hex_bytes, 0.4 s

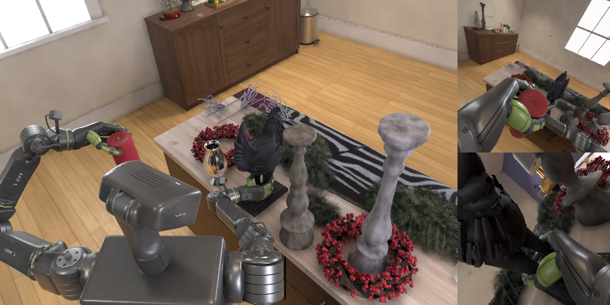R 41 1001 1008, 55 2 84, 84 0 -55, 38, tips 15 11 123, 19 75 124, 4 53 125, -13 62 120, -27 82 109. L -381 630 808, 81 57 -12, -14 0 -99, 63, tips 15 -15 125, 20 -92 125, 4 -94 125, -13 -94 121, -28 -88 109. Camera 1110, -7 65 76, 99 10 0

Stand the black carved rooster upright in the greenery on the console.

831A7A9396AC80080FC448008008008008008007FA81780B7FF8158067FA80D7F77FF80B7FA8028007FF7F8800800800800800800800800800800800800800800800
